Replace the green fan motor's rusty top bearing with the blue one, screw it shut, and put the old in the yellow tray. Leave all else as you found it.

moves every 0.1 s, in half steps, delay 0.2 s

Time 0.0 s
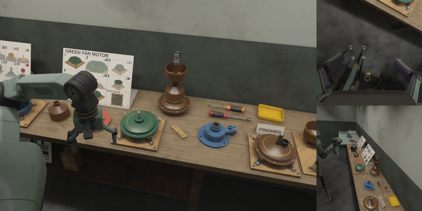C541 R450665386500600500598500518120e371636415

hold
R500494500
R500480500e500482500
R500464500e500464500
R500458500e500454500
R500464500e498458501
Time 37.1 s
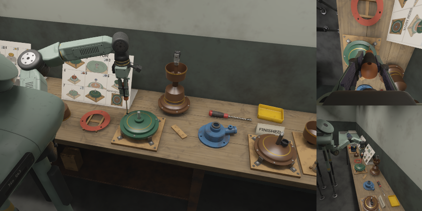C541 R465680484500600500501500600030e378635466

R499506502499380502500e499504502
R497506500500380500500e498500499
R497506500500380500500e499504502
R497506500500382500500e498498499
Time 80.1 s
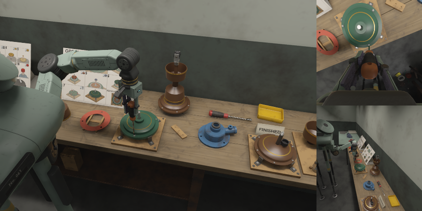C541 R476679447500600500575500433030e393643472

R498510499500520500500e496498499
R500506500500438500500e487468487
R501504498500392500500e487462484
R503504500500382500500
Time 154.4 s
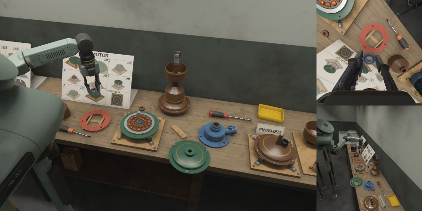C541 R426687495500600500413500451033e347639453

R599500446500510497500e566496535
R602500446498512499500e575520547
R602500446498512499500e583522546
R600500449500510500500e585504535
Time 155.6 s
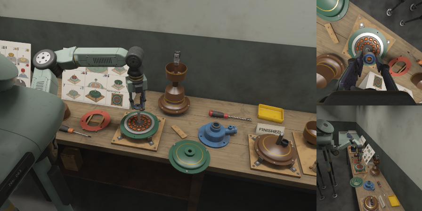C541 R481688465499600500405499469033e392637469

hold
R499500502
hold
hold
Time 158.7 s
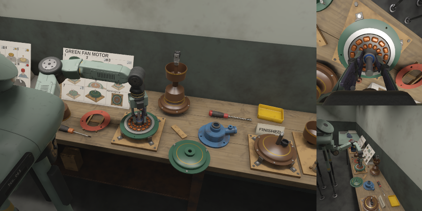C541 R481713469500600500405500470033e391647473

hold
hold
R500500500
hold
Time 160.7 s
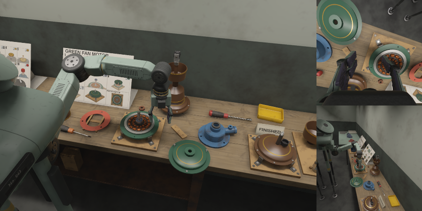C541 R509698451499600500400499494068e419641469

R588530442500522497500
R589530443501522498500
R584530447501520498500
R570526454498516499500
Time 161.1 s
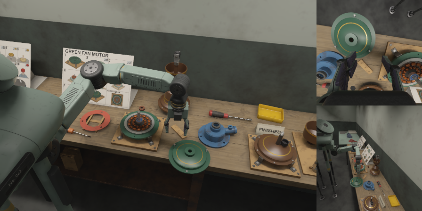C541 R527704439500600500400500509068e438646464

R549528468500512497500
R532530479501508498500
R515524491501504498500
R506514499
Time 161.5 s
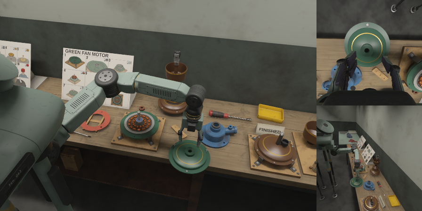C541 R540710430500600500402500520068e453650455

hold
R500502500
hold
hold
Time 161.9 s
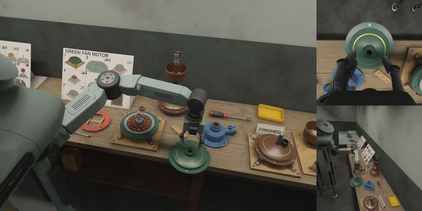C541 R541712429500600500402500521068e455652455

R500518500
R500536500
R500550500
R498548499
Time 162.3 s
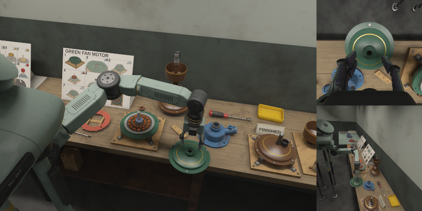C541 R541715429500600500402500521068e455653455

R498540499
R501524498
R500512500
hold
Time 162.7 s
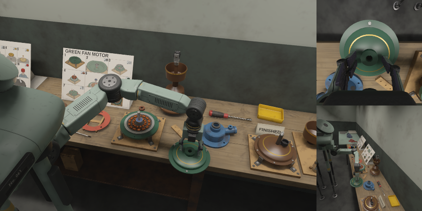C541 R541724429500600500402500521068e455657456

hold
R500500500500500500460
R500500500500500500460
R500500500500500500460
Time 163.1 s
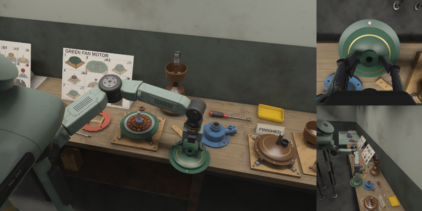C541 R541725429500600500402500521068e455658456

R500500500500500500460
R500500500500500500460
R501500498500500500490
R501500498500500500490
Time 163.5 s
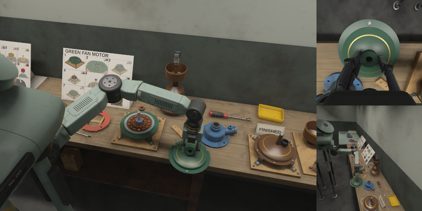C541 R541725429500600500402500521046e455658456

R501500498500500500490
hold
R500500500
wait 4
R500486500
R500470500
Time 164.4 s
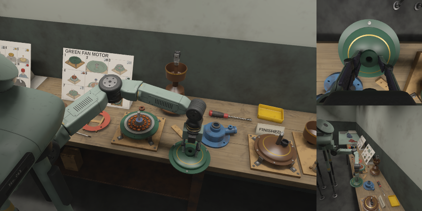C541 R541725429500600500402500521046e455658456

R500440500
R500414500
R500394500
R496390502
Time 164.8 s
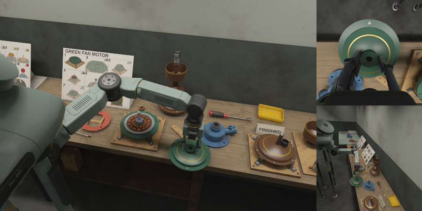C541 R541717429500600500402500521046e455655455

R483392512
R464400525
R439424541
R420446551
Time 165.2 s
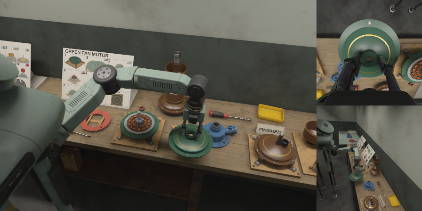C541 R539694431500600500402500521046e453645453

R411466560e411488547
R407480561e407496546
R405490564
R402496565
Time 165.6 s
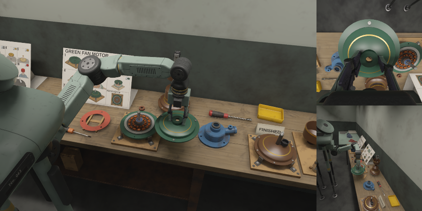C541 R523684441501600500402501521046e438638460

R403498563
R403500563
R403500563
R404500562
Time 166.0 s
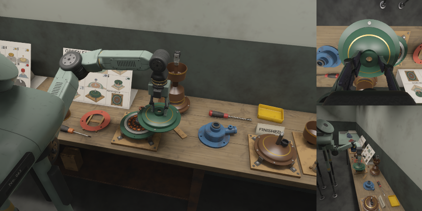C541 R503684454501600500402500521046e418638468

R414508556
R432516546
R460532527
R483540512e482528509
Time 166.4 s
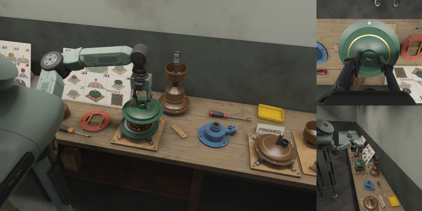C541 R485685467501600500402500521046e397640471

R497532500e497524507
R501518498e499512504
hold
hold
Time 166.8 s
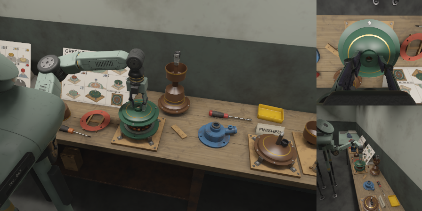C541 R481692469500600500402500521046e392645472

R500498500
hold
R500500500
R500514500
R500530500
R500548500
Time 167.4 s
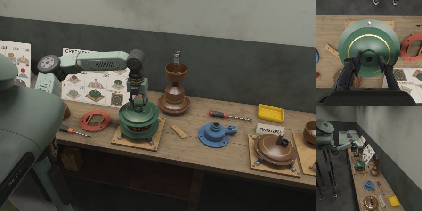C541 R481693469500600500402500521046e392645473

R500554500
R498546499
R500530500
R500520500
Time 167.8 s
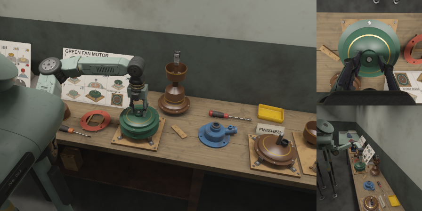C541 R481702469500600500402500521046e391649474

R500516500
R500516500
R498516499
R500512500
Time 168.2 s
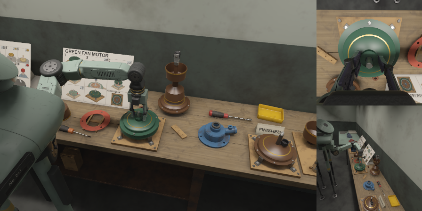C541 R481708469500600500402500521046e391652474

R500506500
R500502500
hold
hold
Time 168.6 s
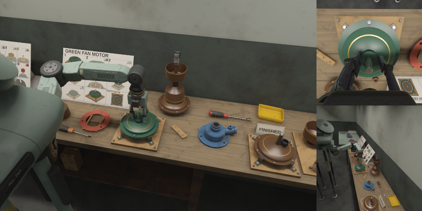C541 R481710469500600500402500521046e391653475

R500504500500500500519
hold
hold
hold
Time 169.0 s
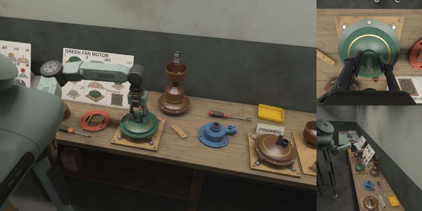C541 R481710469500600500402500521047e391653475

hold
hold
hold
hold
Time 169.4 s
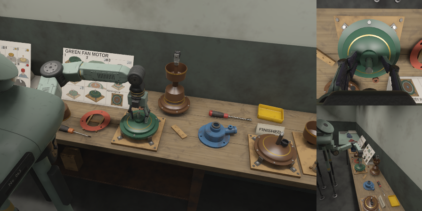C541 R481711469500600500402500521065e391653475

R500498500
R500496500500500500460
R500498500500500500460
R500500500500500500460
R500500500500500500460
R500500500500500500460
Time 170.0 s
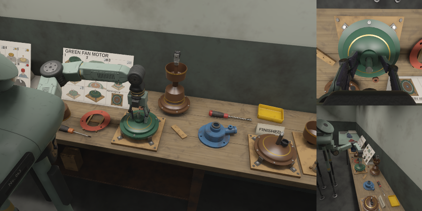C541 R481711469500600500402500521058e391653475

R500500500500500500460
R500500500500500500490
R500500500500500500490
R500498500500500500490
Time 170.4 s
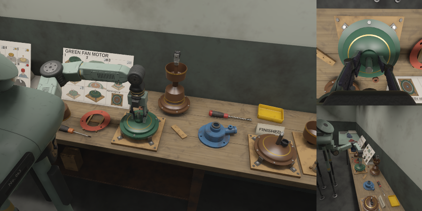C541 R481711469500600500402500521046e391653475

R500494500
R500488500
R500482500
R500482500
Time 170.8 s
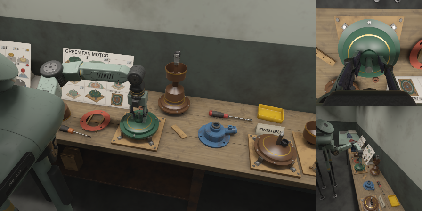C541 R481710469500600500402500521046e391653475

R500484500
hold
hold
R499496502500500500500
